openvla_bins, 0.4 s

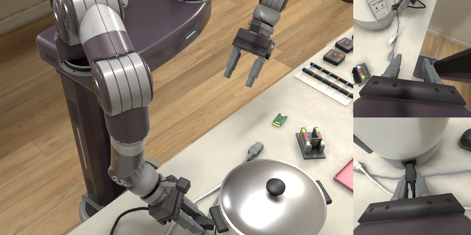R 46 242 1070, 68 61 41, -21 69 -69, 25. L 165 -105 1223, -39 91 12, -81 -40 42, 55. Base. Camera 976, 0 -71 -71

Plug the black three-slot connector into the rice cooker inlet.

133 129 127 130 129 127 0 128 128 128 128 128 128 149 128 128 128
